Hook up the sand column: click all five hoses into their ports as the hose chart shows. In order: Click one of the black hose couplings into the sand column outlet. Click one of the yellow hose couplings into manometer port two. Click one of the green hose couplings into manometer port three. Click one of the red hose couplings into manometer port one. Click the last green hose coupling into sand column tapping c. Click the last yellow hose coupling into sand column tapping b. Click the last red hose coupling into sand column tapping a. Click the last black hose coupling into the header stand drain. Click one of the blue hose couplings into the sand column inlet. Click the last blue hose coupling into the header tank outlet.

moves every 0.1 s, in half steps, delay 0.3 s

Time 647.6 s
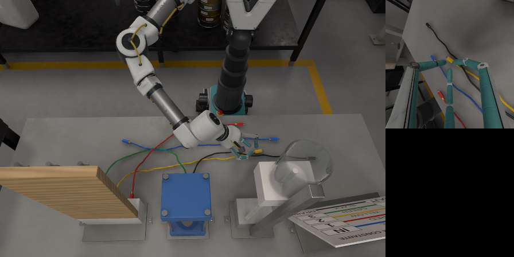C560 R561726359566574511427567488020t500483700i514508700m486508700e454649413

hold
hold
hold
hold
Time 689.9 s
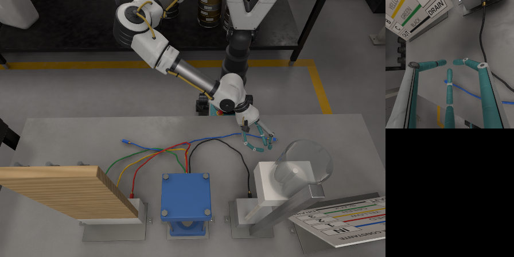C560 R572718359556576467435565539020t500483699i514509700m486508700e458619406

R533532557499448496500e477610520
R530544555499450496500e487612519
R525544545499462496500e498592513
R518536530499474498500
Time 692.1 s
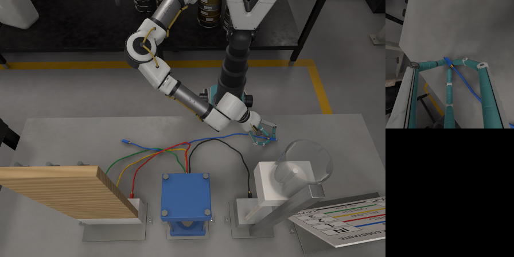C560 R582736377567574496426567505019t500483699i514507699m486507699e458645409

Ri501504501m500504501
Ri478490492m523490493
Ri477490492
Ri482491494m517492494
Ri485498496m514500496
Ri486500496m513502496
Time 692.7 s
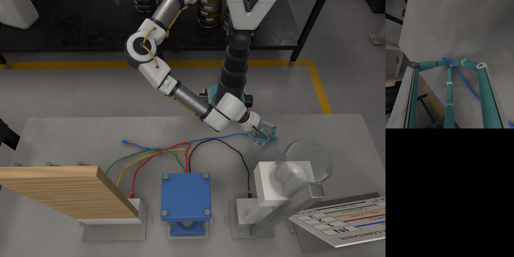C560 R582736377567574496426567505009t500483700i508501697m492501698e459646409

hold
R503498501
hold
hold
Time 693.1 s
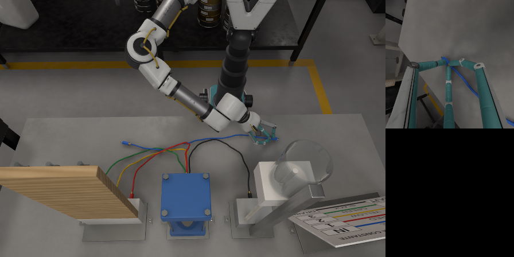C560 R582736377567574496426567505009t500483700i507501698m491501698e459646409

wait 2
R503480501
R507460502
R532432502498502501500
R564414503500504500500
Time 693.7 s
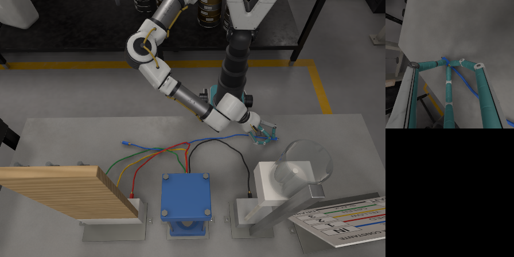C560 R582736377567574496426567506009t500483700i507502698m491502698e459645409

R594408506500506500500
R611414504500506500500e587418449
R617418505500508500500
R616416503500508500500
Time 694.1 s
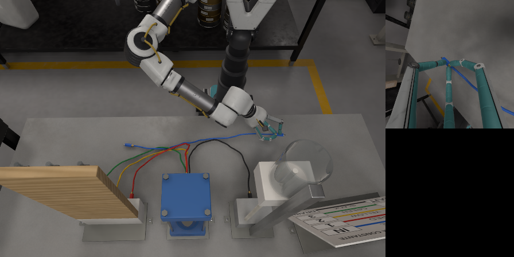C560 R590724376567574494426567507009t500483700i507502698m491502698e464636404

R609408499500512500500
R596398492498514501500
R577384486498516501500
R557376480500518500500
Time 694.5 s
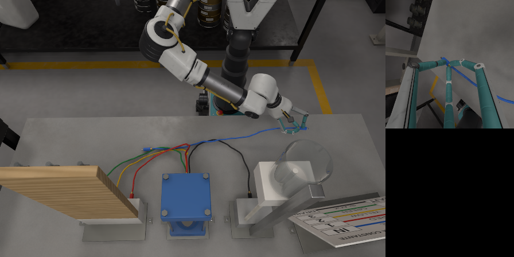C560 R609710376566574491427567510009t500483700i507502698m491502698e481621396

R536368474500520500500
R520364470500522500500e517404520
R513362469500524500500e510402526
R509362468500524500500e507408529
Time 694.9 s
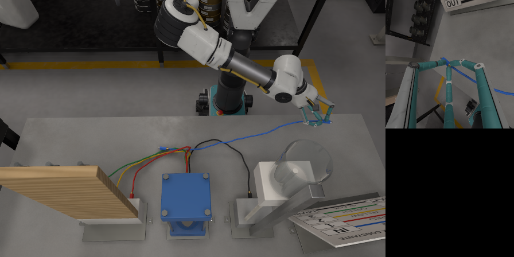C560 R620690372565574485428567518009t500483700i507502698m491502698e491604396

R509362468500524500500
R508362466500522500500
R508362466500522500500
R508364466500522500500
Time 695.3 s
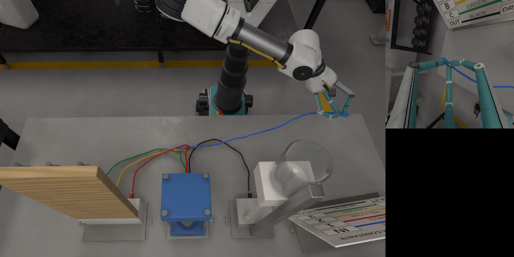C560 R621667366562574476431567527009t500483700i507502698m491502698e493587401

R508362466498524501500
R509362468498524501500
R509362468498524501500e528438535
R509362468500524500500e532444534
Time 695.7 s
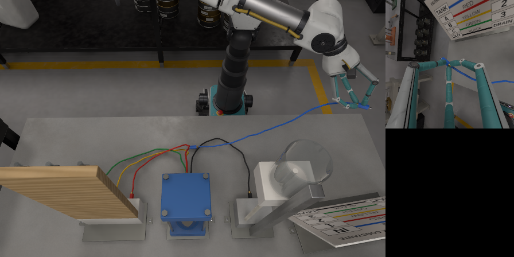C560 R622648360559574469435567535009t500483700i507502698m491502698e494579404

R508362466500524500500e538448534
R508366466500524500500e542452533
R497376465500528500500
R485394465498532501500
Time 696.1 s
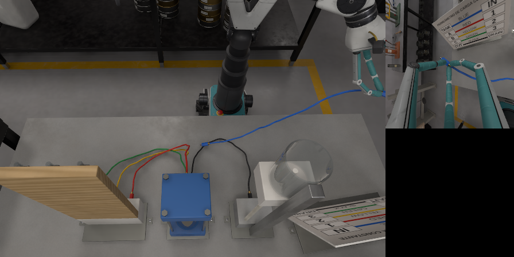C560 R622625353554574461440567544009t500483700i507502698m491502698e498568410

R462438468498536501500
R443486472498540501500
R424536478500540500500
R413568484500538500500
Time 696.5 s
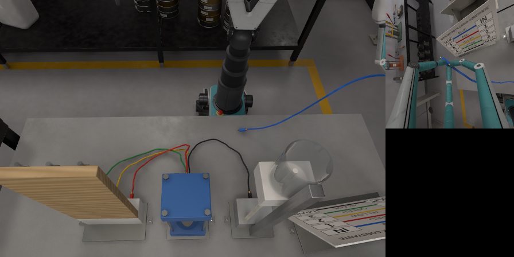C560 R621605346547574453448567553009t500483699i507502698m491502698e505560416

R407586490500534500500
R403590491500532500500e457484522
R394582492501528502500e452486522
R388572492501524502500e445492520
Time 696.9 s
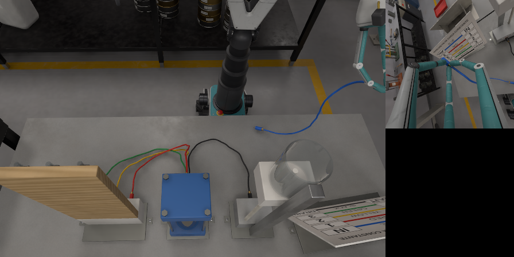C560 R607611342536574443461567563009t500483699i507502698m491502698e502555421

R379560490501520502500e435498519
R375552490501516502500e426506517
R372544488501514502500e418510518
R370540489501512502500e405526512
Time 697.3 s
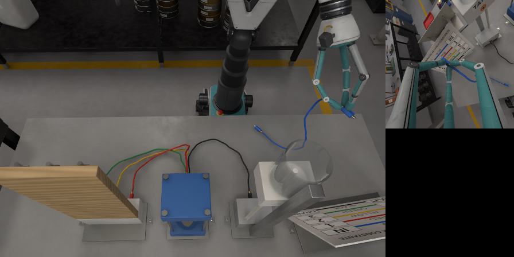C560 R586626339526574438472567569009t500483699i507502698m491502698e491552426

R370538489501512502500e397538506
R368538488501512502500e396546508
R368536488501512502500e391558508
R370534489501512502500
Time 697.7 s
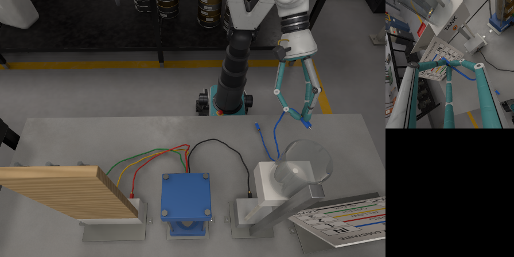C560 R563633337521574436477567571009t500483700i507502698m491502698e476555429

R370534489500512500500e394566517
R370534487500512500500e398570522
R370536487500512500500e403572525
R376532487501512502500e409578525
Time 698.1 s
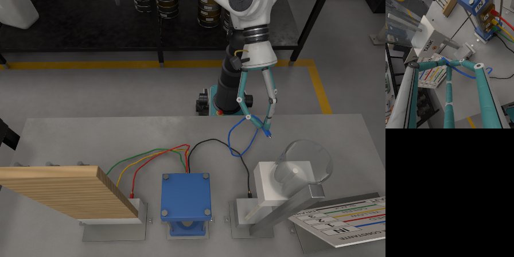C560 R541640334517574435482567572009t500483700i507502698m491502698e458564431

R413522492e435562519
R453512498
hold
hold
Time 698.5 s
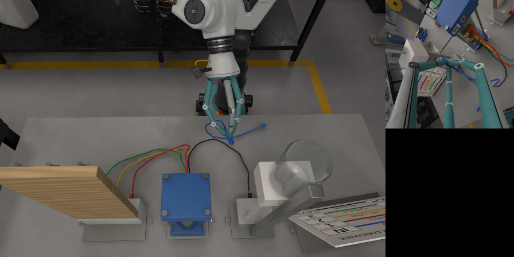C560 R520645332513574434487567573009t500483700i507502698m491502698e443576435

hold
hold
hold
hold
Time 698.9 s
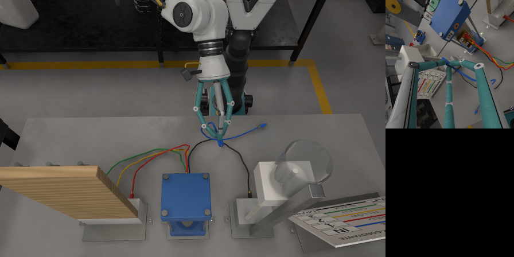C560 R518646332512574434487567573009t500483700i507502698m491502698e442577435

hold
R461510496500504500500
R420522488500510500500
R393536469500516500500
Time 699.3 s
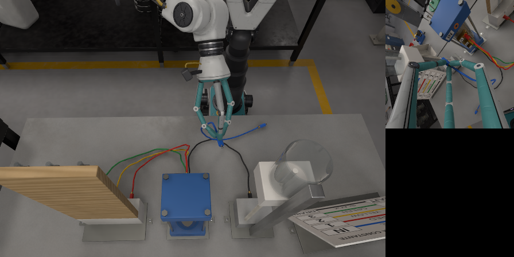C560 R518646332512574434487567573009t500483700i507502698m491502698e442577435

R397542455500520500500e465554503
R427536454500520500500e484542488
R457526463500516500500
R481512479498510501500
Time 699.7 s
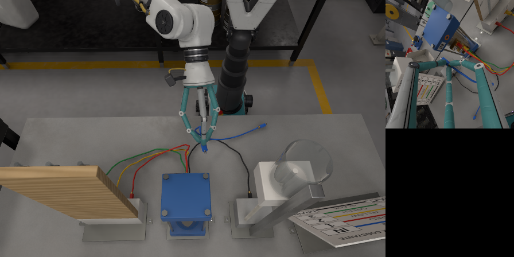C560 R503651327507575434492567574009t500483700i507502698m491502698e436584438

R495504491
R499500496
R502498499500502500500
hold
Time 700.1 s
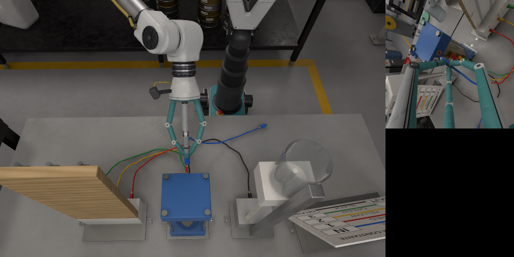C560 R496655322503574433498567574009t500483700i507502698m491502698e436587436

hold
hold
hold
R498496486509500501500
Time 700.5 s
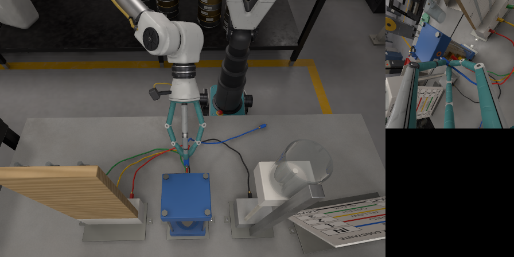C560 R496655322502575433498567574009t500483700i507502698m491502698e436587435

R497494472518500503500
R500496468520500502500
R505502477
R505504490
R505504496
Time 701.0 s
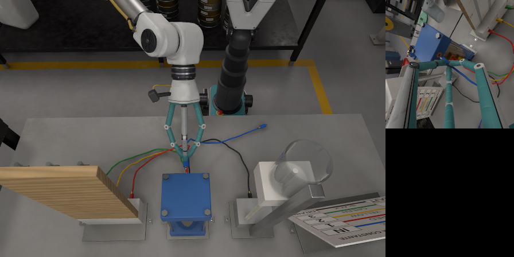C560 R495655319501578438498562578009t500483700i507502698m491502698e439586432

R505504496
R506504494
R503494489
R501486485
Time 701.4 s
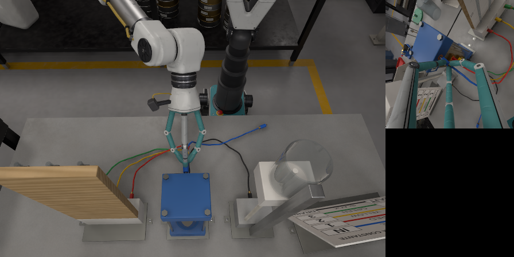C560 R496656317501581441498559581009t500483699i507502698m491503698e441587430

R499482484i486495495m514496495
R501484483497500499500i486493494
Ri486491494m514492494
R503494489
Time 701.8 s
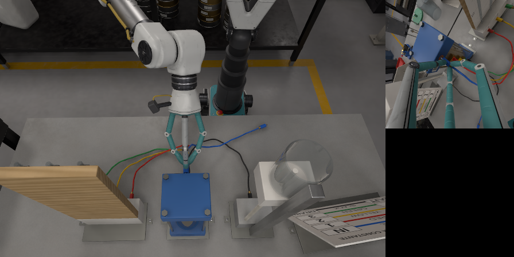C560 R496656316501581441498559581011t500483699i507505699m491506699e442587429

R503496491498500501500
hold
hold
R505496490
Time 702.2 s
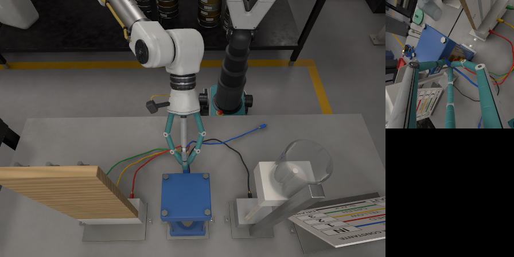C560 R496655315502581441498559581012t500483699i507506699m492508699e442587428

R506496486
R507494481
R505492477
R505490475
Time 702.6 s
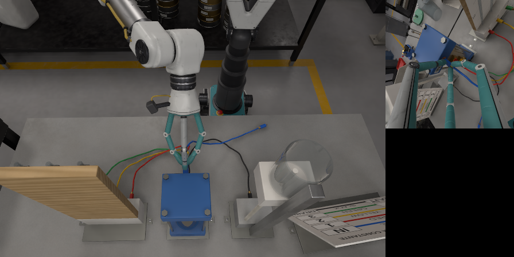C560 R496655314501581441498559581013t500483699i507507699m492508699e443587428

R505492475
R504496480
R503496482
R503500484
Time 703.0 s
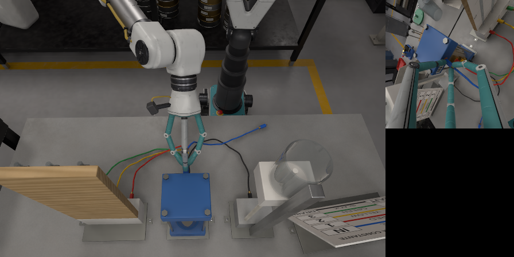C560 R496654313501581441498559581015t500483699i507509699m491510699e444587426

R504502486
R503504495
R502504506
R503506516
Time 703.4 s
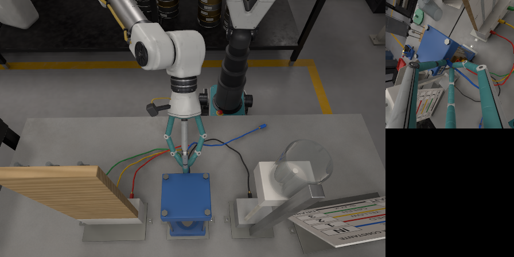C560 R496654312501581442498558581017t500483699i507511699m492511699e444587426

R504504520e485498518
R504502518
Ri486496495m513497495
Ri486498495m512500496
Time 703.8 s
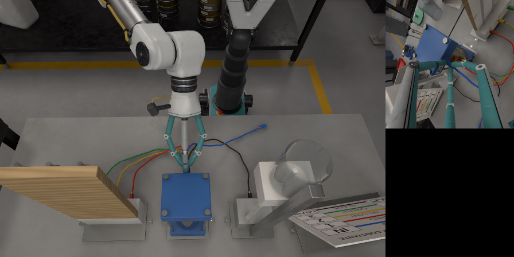C560 R496655313501581441498559581011t500483699i507506698m492506698e443587427

Ri486500495
hold
hold
Ri508509502m492508502
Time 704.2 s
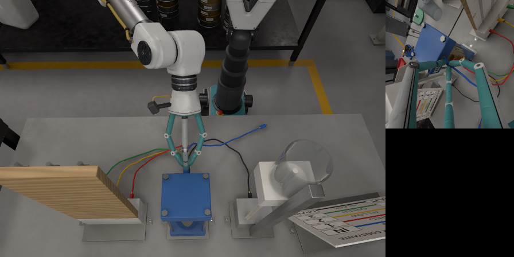C560 R496656315501580440498560580008t500483699i507501698m492501698e442586429

R504494505i510510502m491510502
R504490505i511510502m490510502
R502482506i504503501m497502501
R502464514i499499500m501498500
R505448530500498500500i497497500
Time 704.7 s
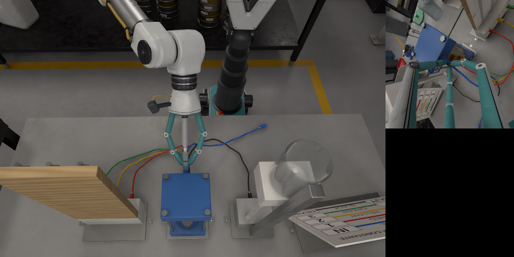C560 R496655315501580440498560580021t500483699i514509700m486509699e442586429

R520454555500484500500m502498500
R538476574498470501500
R550506576498458501500
R556530570497452499500e458536534
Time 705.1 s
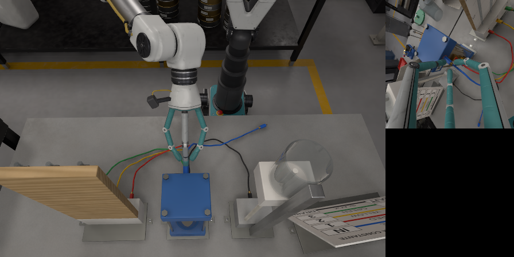C560 R497650318502580440497560580021t500483699i515509700m485509700e440585432

R558546563499450498500
R561554558499450498500
R561558558497450499500
R561560558497450499500
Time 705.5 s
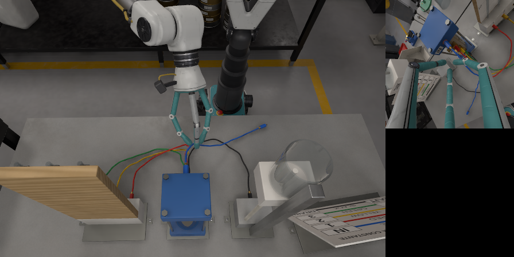C560 R505651330516580441479561577020t500483699i514508700m486508700e433589438

R560562556497452499500
R560562556499452498500
R560566556499450498500
R562568556499450496500
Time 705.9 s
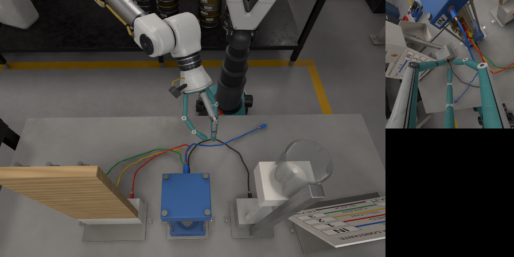C560 R516661339532579447458561567020t500483699i514508700m486508700e429597439

R563568558499450496500
R563570558499452496500e496550489
R562570556499452496500
R562570556499450496500
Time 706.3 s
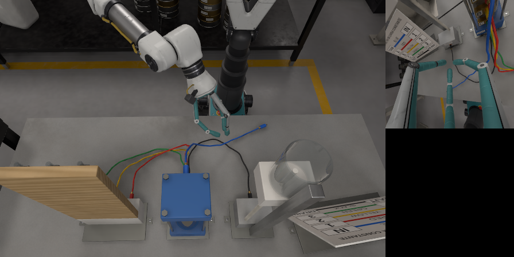C560 R525671348544578457443562554020t500483699i514508700m486508700e428603438

R562572556499450498500
R562572556499450496500
R564572555499452496500
R564572555499452496500
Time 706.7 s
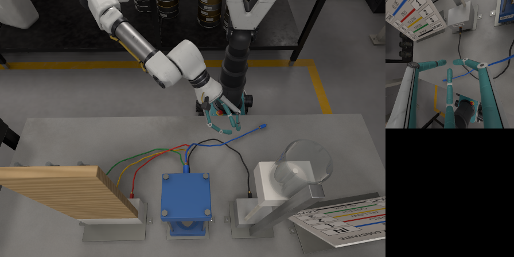C560 R537684359557577473430563534020t500483699i514508700m486508700e429613434

R564572557499452498500
R564572557499450498500
R566572555499450498500e542556455
R566572555501452496500e547556456
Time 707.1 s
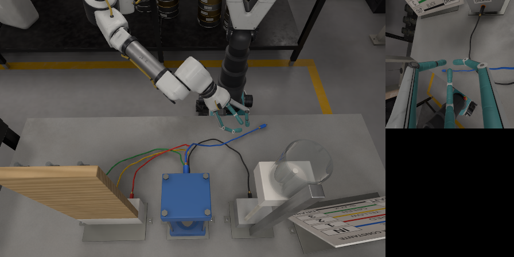C560 R548697369564576489425564513020t500483699i514508700m486508700e433623428

R566572555501452496500
R566574555501452497500
R563582553499454498500
R557588547499458498500
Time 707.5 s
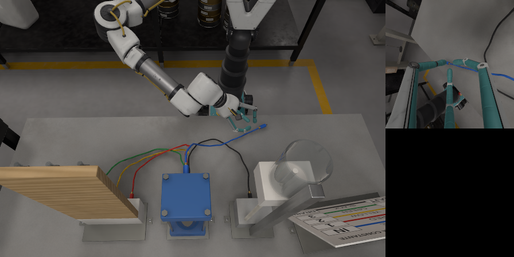C560 R559709379565575508425566491020t500483699i514508700m486508700e441632420

R543576537499470498500
R529554524500480500500
R514530512
R509516508
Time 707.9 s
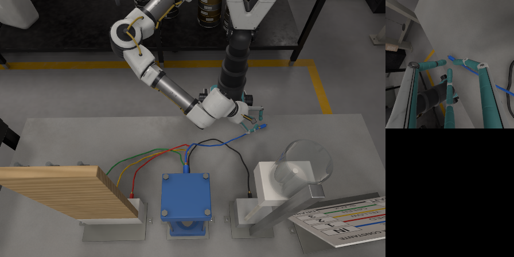C560 R568723388562574525431567473020t500483699i514508700m486508700e452643413

hold
R503502503
hold
hold
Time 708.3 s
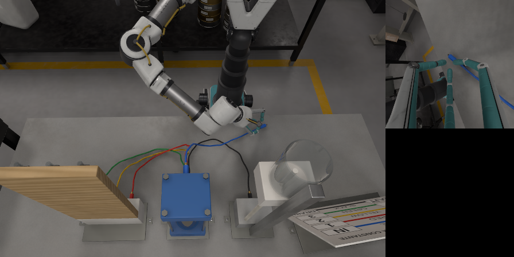C560 R571729391560574529433567468020t500483699i514508700m486508700e454645412

hold
R514512498
R525524494499502498500
R525532494
R516530497
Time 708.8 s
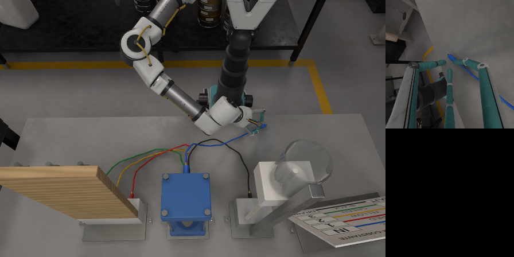C560 R571730391560575529433567468020t500483699i514508700m486508700e455646411

R506524500
R503518501
hold
hold
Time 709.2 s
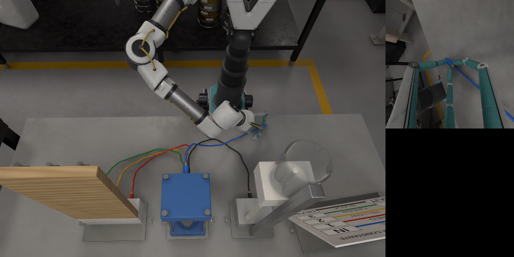C560 R574734390561574529433567469020t500483699i514508700m486508700e457649411

Rm500503500
Ri501503500
Ri501504500m500504500
hold
Ri478490493m522490493
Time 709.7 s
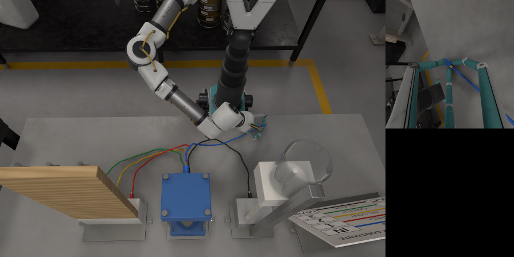C560 R574736390561574528433567469018t500483699i513506699m486506699e458650411

hold
hold
Rt500502500i484497495m517497495
Ri484499495m517499495
hold
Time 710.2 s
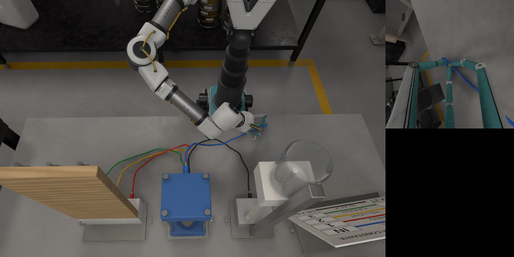C560 R574736390561574528433567469010t500482700i508501698m492501698e458651411

hold
hold
hold
hold
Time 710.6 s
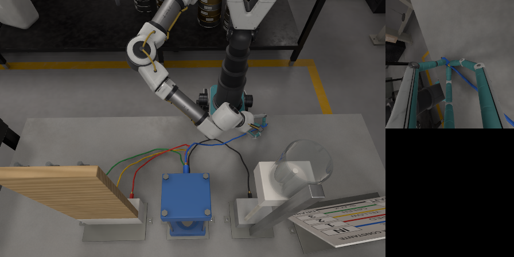C560 R574736390561574528433567469010t500482700i508502698m492502698e458651411

hold
R501482502e495486497
R500460500501502502500
R496428489501514502500
R490404476500528500500
R486398464500540500500
